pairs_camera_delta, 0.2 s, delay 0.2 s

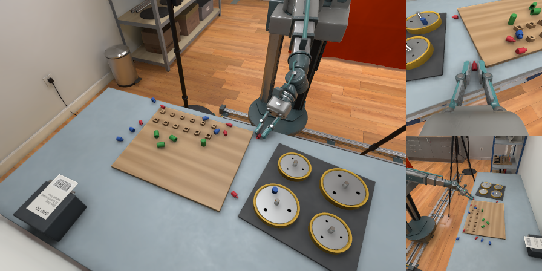R 205 -12 812, -58 81 -10, -73 -47 49, 16. Base. Camera 633, -7 -66 -75

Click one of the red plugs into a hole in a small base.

position x=+0 y=+0 z=+0 rotation rx=+0.5 ry=+0.1 rz=-0.1 grip=-16 | base forward=+0 left=+0 turn_left=+0.0
